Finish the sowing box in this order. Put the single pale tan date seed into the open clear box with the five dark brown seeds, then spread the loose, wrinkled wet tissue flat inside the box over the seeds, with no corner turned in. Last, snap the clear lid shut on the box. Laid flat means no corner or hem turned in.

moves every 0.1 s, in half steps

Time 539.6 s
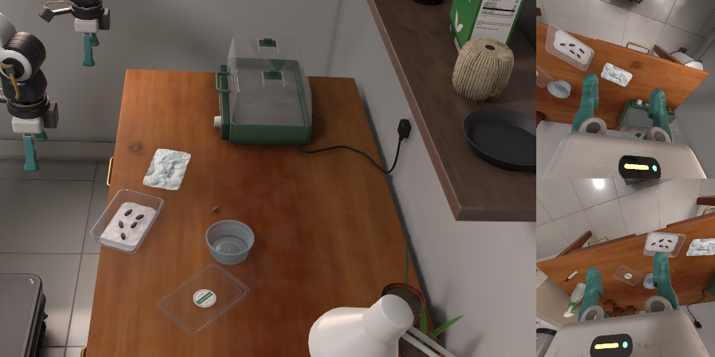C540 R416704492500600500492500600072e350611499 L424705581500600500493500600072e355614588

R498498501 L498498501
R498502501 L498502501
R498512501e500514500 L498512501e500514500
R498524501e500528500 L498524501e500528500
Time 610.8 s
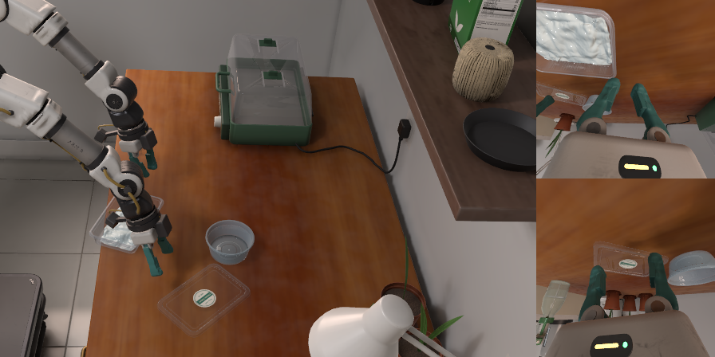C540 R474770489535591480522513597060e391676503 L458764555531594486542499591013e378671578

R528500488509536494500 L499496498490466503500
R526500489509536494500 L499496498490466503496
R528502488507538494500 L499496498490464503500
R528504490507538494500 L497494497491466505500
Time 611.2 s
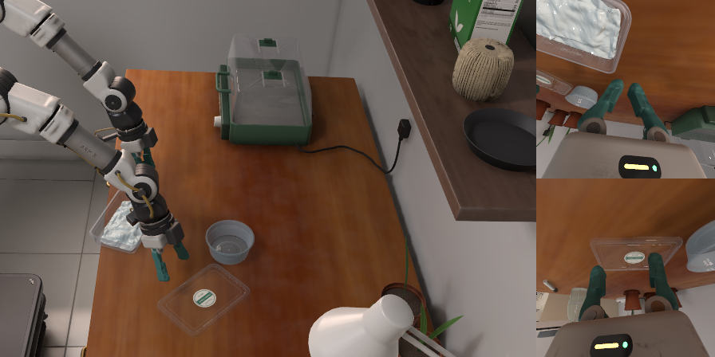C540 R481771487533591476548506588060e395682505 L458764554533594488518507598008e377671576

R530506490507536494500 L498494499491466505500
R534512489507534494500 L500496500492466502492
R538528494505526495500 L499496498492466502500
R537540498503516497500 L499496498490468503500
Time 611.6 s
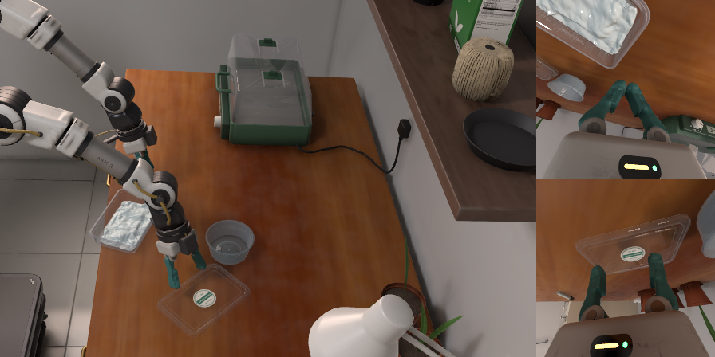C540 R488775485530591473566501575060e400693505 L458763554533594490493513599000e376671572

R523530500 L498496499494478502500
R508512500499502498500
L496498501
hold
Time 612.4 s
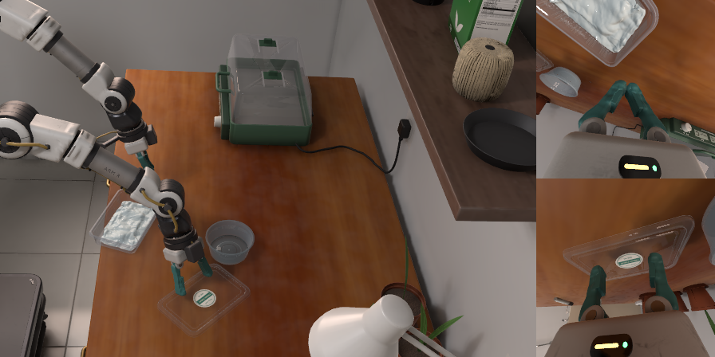C540 R491780485530591472567500574060e402700505 L459763554533594490483516597000e376671571

R498522501 L508498500492484500500
R498516501 L508496500492484500500
R497510503 L508496500491484498500
R495506503 L508496498493484498500
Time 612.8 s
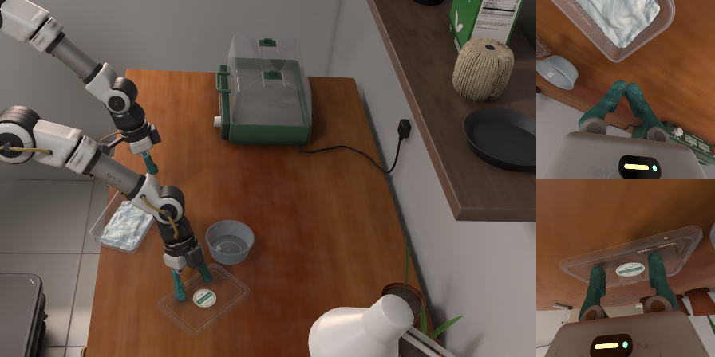C540 R491784485530591472567500574060e403703505 L461763553535593489472522593000e377672571

R488502503500498500500 L508496500493484498500
R478500504500494500500 L508496500492484500500
R464500505500492500500 L510496499492484500500
R453500509500488500500 L510496499493484498500
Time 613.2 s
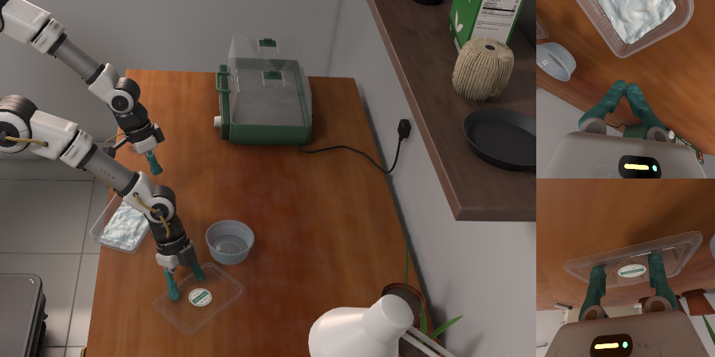C540 R486784486532591474564500577060e402698506 L463762553536592488461527588000e378673570

R443500513500482500500 L508498498493484498500
R438500517500478500500 L508496498491484498500
R437500521501474502500 L508496500491484498500
R442502522501470502500 L508496500491484498500
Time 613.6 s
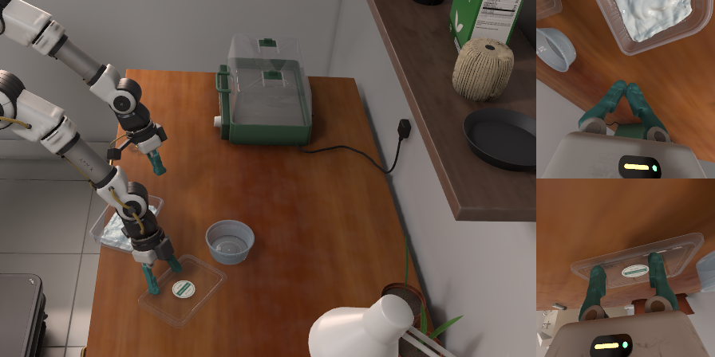C540 R474783489536591480550500587060e397686507 L465762553539591487452532581000e378674570

R448504522501468502500 L510498497492484500500
R454504521501470502500 L510496497494484500500
R463504518499478502500 L508496500493486498500
R474502511497482503497 L508498500491484498500
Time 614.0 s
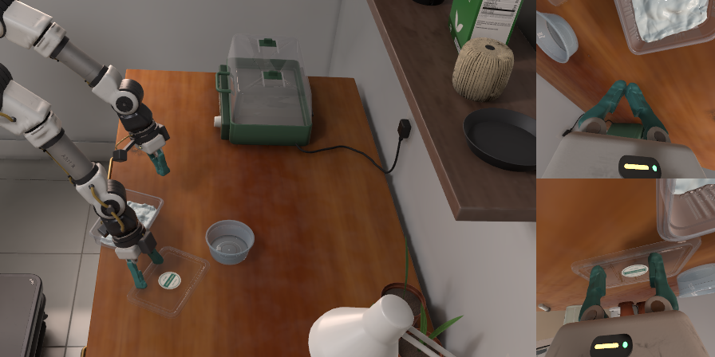C540 R466783493540591487533499594060e392678505 L467761552540590487443536574000e379675569

R485488504495484503500 L509498502492484500500
R494474493491482505490 L508496500494484500500
R500470484487476506500 L508494500493484498500
R500476477485472504493 L508496498491484498500
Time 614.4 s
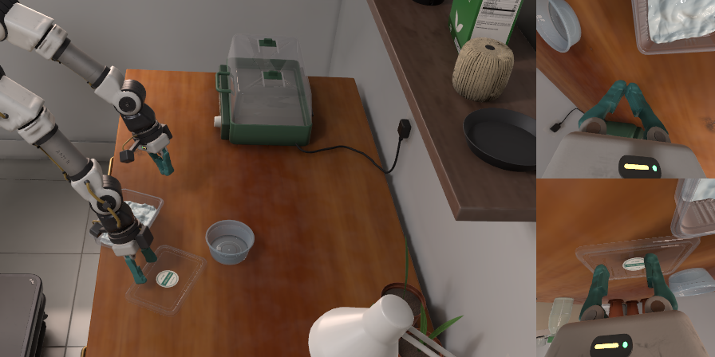C540 R465779491539591487519506598045e390675503 L470761552542590487435540564000e379676568

R500482477483468505500 L508496498491484498500
R500484477483466505493 L508498500491484498500
R500486477482466503500 L508496500493484498500
R498486476482468503494 L508496500494486500500
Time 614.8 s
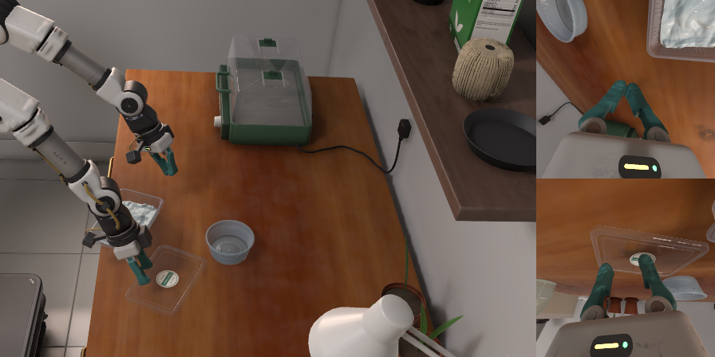C540 R465776486540590485494519598032e388673499 L472761551544589487428544554000e380677567

R498486476483468505500 L510496497492486500500
R498488478483466505494 L508498500491484498500
R500490477482466503500 L508498500493484498500
R500492477482468503495 L508496500494484500500
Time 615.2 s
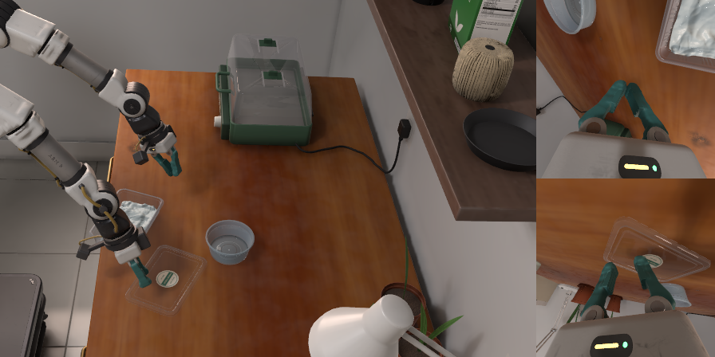C540 R465774481541590483470530590020e387672495 L474761551546588487423547543000e380679566

R500492477482468503500 L508496500492484500500
R498494478483466505495 L508496500491484498500
R498496478483466505500 L508496500491484498500
R498498478482468503497 L508498492493486498500
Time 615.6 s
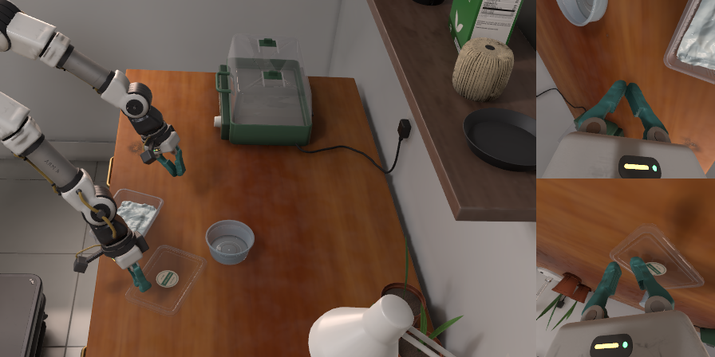C540 R465773476542589482448540576011e387672491 L476760550548587487419549531000e381680565

R498500478482468503500 L511502456496490499500
R500500477482466503500 L516504415
R500502477483466505500 L516506390
R498504478483468505496 L515508388
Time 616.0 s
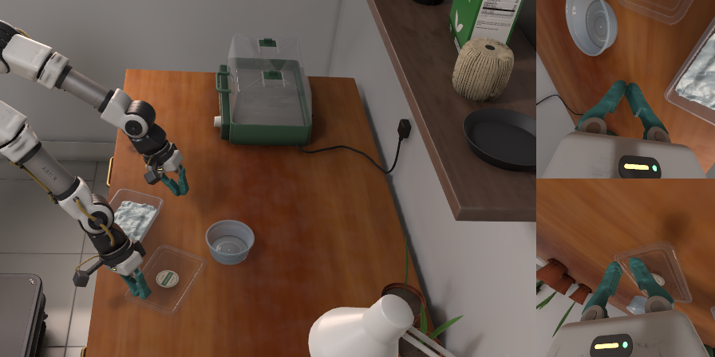C540 R465774471544588482431546556006e386673488 L480762533548587488418549528000e382689557

R498504478482468503500 L516518398
R499502480482466503495 L512534414
R499502480482466503500 L506556445
R499502480485470504500 L500568477
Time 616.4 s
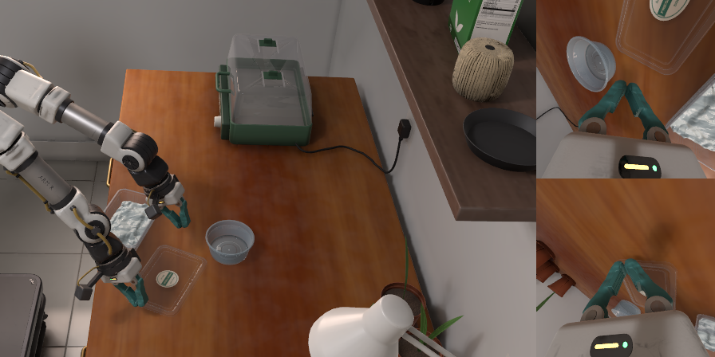C540 R465775466546587482419550531000e386674484 L482771517548587488418549528000e385706552

R498500486490480503500 L499548496
L499518502
hold
hold
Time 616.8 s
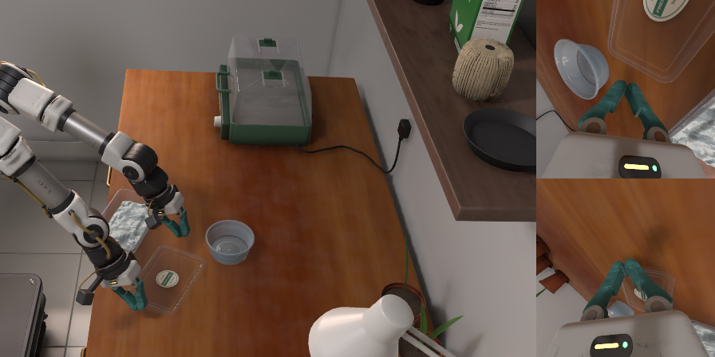C540 R465775465547587482417550525000e386675482 L482775517548587488418550528000e386711553

hold
hold
hold
hold
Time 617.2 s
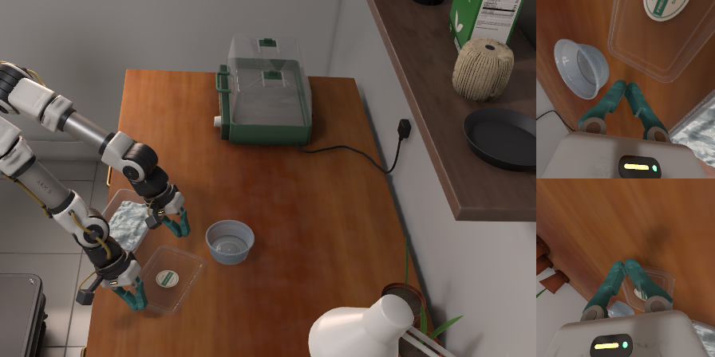C540 R465776465547587482417550525000e386675482 L482775517548587488418550528000e386711553

hold
R506522507496506493500 L513518501498504492500
R513540511494508485500 L524536498496508485500
R516538512496506486500 L522542498494508487500
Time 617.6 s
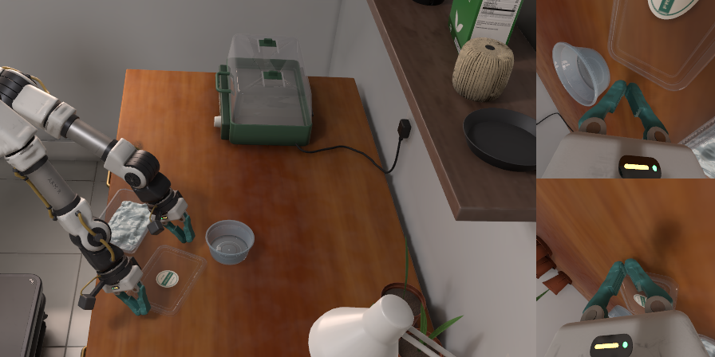C540 R467781466551583479421555526000e391677491 L486780516553583485422555530000e387716554

R508524508498504492500 L512532497496506493500
R501512504 L501516496
R500502508 L494504493
R501498510 L492498494
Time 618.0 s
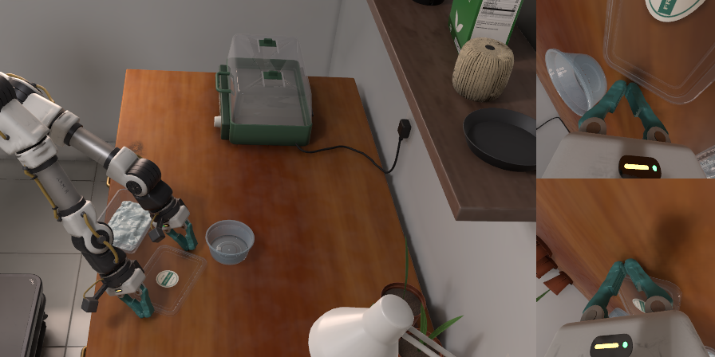C540 R468784467552582478422557527000e394681499 L486784515554582483424557530000e389722556

R501498510501500498500 L494498493498500499500
R500496506511500495500 L495496497486500504500
R500494506523500492500e493494452 L496496499475500509500
R501492504530500488500 L496492499470500510500
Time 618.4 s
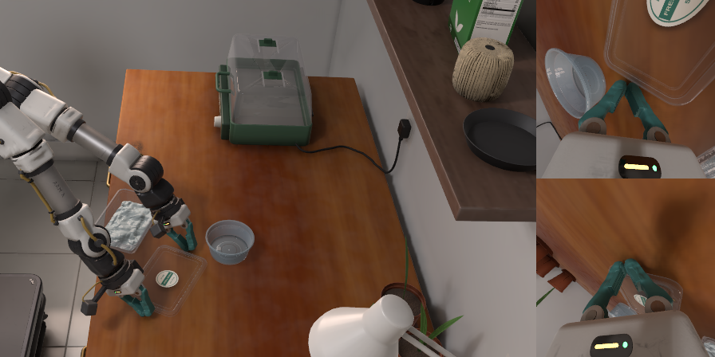C540 R469784468556582486425557534000e393680495 L486784514551582474421557524000e389721557

R499492504532500487500 L496490499468500511500
R497490505532500487500 L494490502468500511500
R499488504532498489500e480504425 L494488502468500511500
R499488504532498489500e479508431 L496486501468500511500
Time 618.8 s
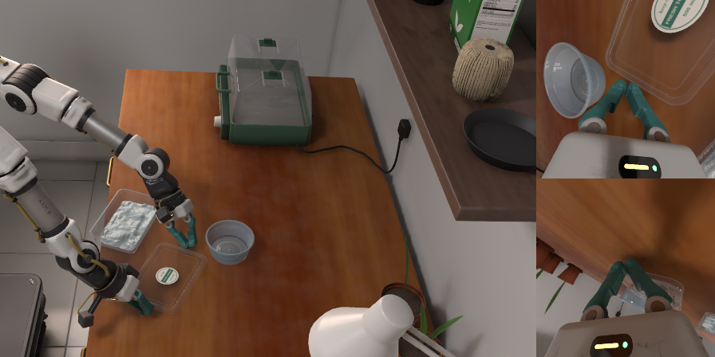C540 R469782468563577505430554546000e390680481 L486782514544577455417554511000e392717563

R499486504528500490500e482508449 L496484499472500510500
R498486509519500493500 L495486495481500507500
R499486513 L494486491
hold
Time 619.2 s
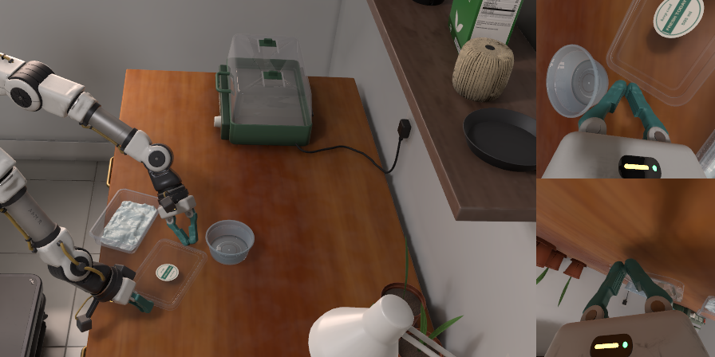C540 R469779468566574513432552553000e386680474 L486779514541574446414552505000e394718567

L492496494
R503498512500500500500
hold
hold
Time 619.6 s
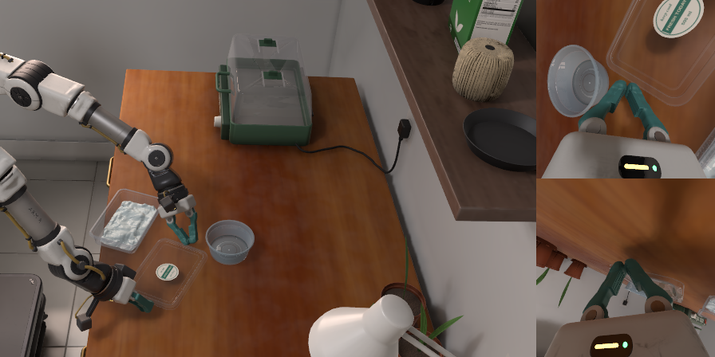C540 R469779468566574513432551553000e386680475 L486779514541574447414552505000e394717567

R501490512 L492490494
R501482512 L492482492
R501472512 L492472492
R502466514 L492464494
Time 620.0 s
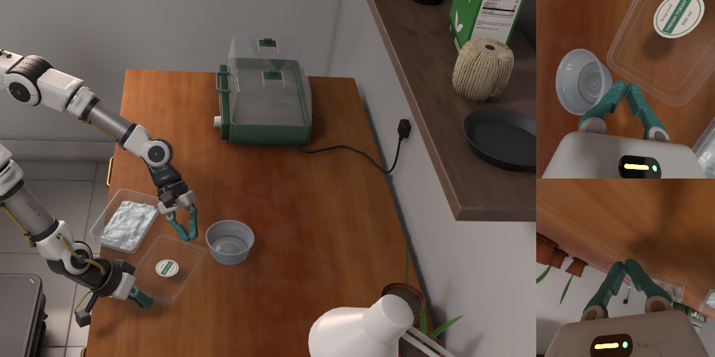C540 R469775468566574513432552553000e385677475 L486775514542574447415552505000e393714566

R500464516 L489464497
R497468521 L486468502
R493474527 L482474509
R488478534500496500500 L477478514e488452501
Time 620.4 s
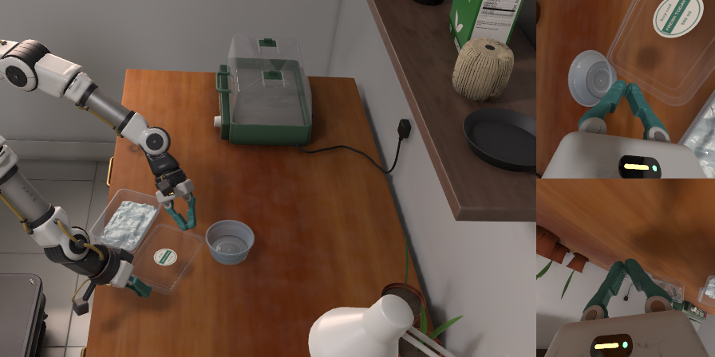C540 R467769471566574513432551553000e382673478 L484769516542573447415552504000e393705567

R479486545 L469486525500498500500
R473490553502496499500 L461492533
R467494563501496498500 L452496544499498502500
R463498570501494498500 L448498551499498502500
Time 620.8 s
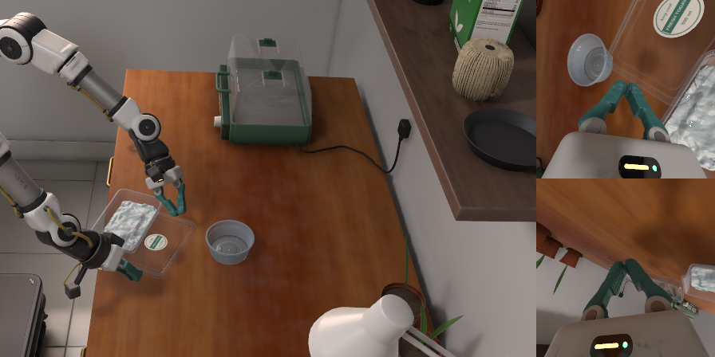C540 R461768480566574514431552551000e379668481 L478767526544573448415552502000e390692572

R457500580500494500500 L441500559499496502500
R454500583500494500500 L439502564
R455500580500494500500 L438502562501498502500
R458500575502494499500 L442502555501498502500
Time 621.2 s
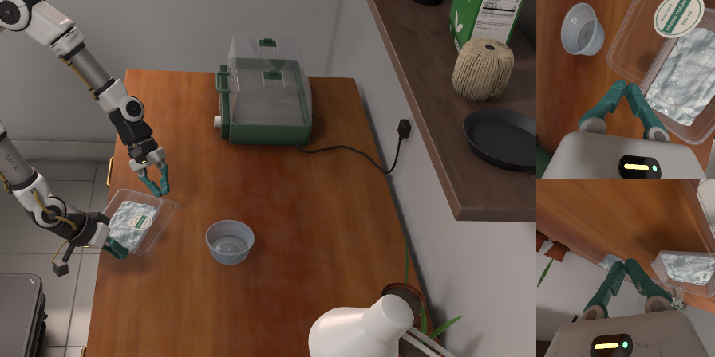C540 R452768494566574516430552549000e376663490 L467767541546573450415553500000e386680585

R464500568 L448502547499498502500
R469500560500496500500 L455502539
R475502552500496500500 L461506531499500502500
R480504543 L468508521
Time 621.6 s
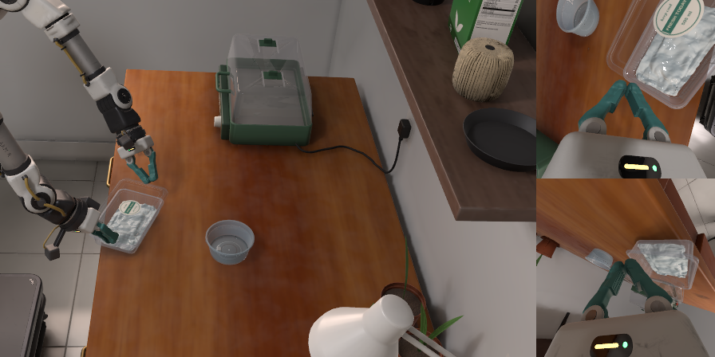C540 R446768504565574517429552547000e374661497 L459768551547573451415553498000e383675595

R487510530502496499500 L475512509
R494512522 L484514500
R498514515 L488518493
R499514513 L491518490
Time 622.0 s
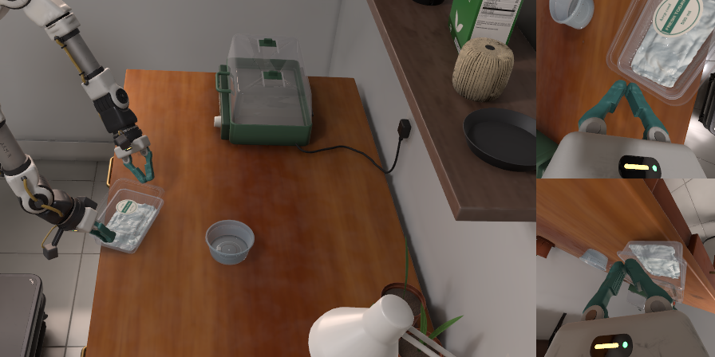C540 R444771506565574518428551547000e375662499 L458770553546574451415552498000e383675599

L493512489499500502500
R503502510
hold
hold
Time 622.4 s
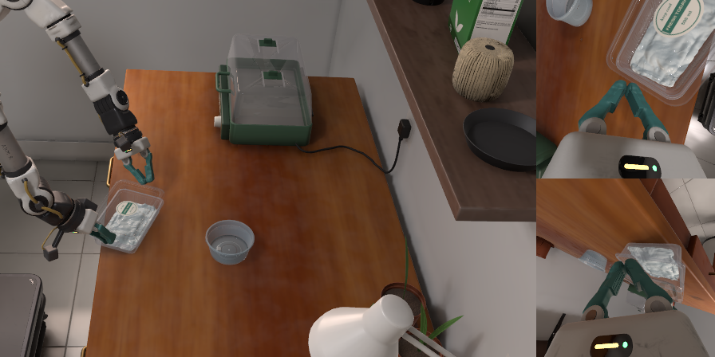C540 R444772506565574519428551547000e376662499 L458771553546574451415552498000e383676600

hold
R502510508498500501500 L494512485
R503520505496498501500 L494522485502502499500
R504522507494498500500 L494524485504502499500
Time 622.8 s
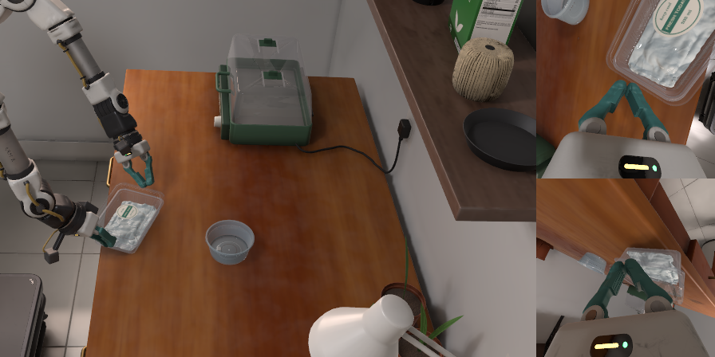C540 R444774506564575517428552545000e378664499 L458774553547575452415552499000e384678601

R503516510492498500500 L494520487506502498500
R501512510492498502500 L495514489508502498500
R501510510492500502500 L492512488508502498500
R501510510 L492512488
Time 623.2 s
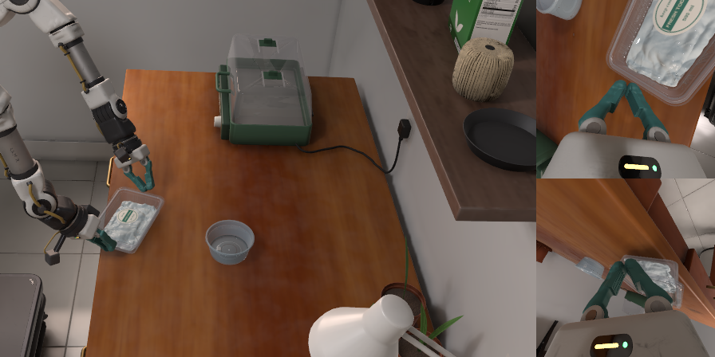C540 R444777506563577512427553543000e380665503 L458777553548576457416554502000e386680602

R503508510 L492512488
R503508510500498500500 L494510487
R503512510 L494512487
L494512487
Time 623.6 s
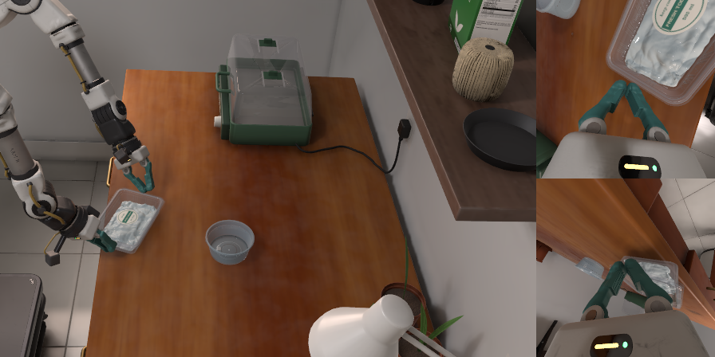C540 R444778506563576512427554542000e381666503 L458778553548576457416554502000e386682604

hold
hold
hold
R503502510 L495502489
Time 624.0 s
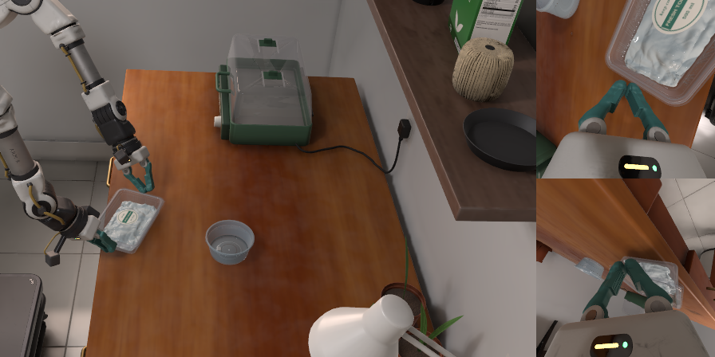C540 R444778506563576513427554542000e381666503 L458778553548576457416554502000e386682604

R502498508 L495498489
R502494508 L495494489
R500492508 L493492489
hold
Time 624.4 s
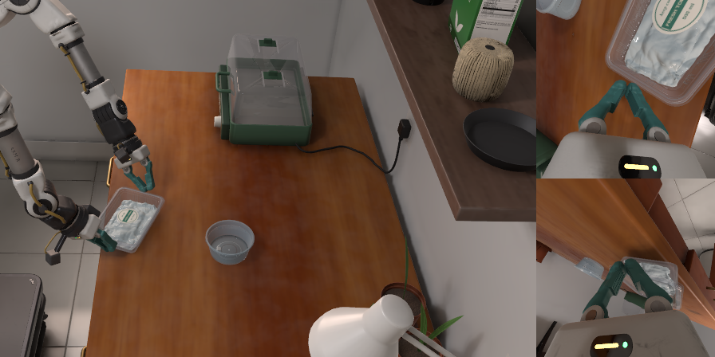C540 R444777506563577512427553542000e380665503 L458777553548576457416554502000e386680602

R500494508
L493500489
hold
hold
